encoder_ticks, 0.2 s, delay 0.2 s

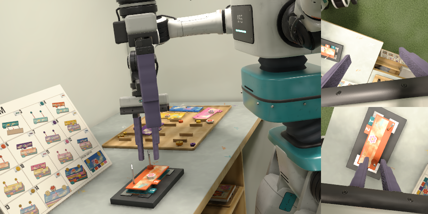R joints 90 15 -102 95 -92 67 4, 437 32 74, 5 19 -98, 97 -23 0, 30. L joints -24 125 29 97 121 -87 21, 427 397 290, 0 0 -100, 0 100 0, 128. Torso joints 349. Base. Camera 447 1102 462, -5 -97 -23, -99 8 -11
3073,2218,887,3128,1004,2809,2090,30,1776,3466,2375,3146,3426,1059,2292,128,349,0,0,2048

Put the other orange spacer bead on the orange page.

3126,2344,919,3254,1041,2854,2083,30,1776,3467,2375,3147,3427,1059,2293,128,349,0,0,2048
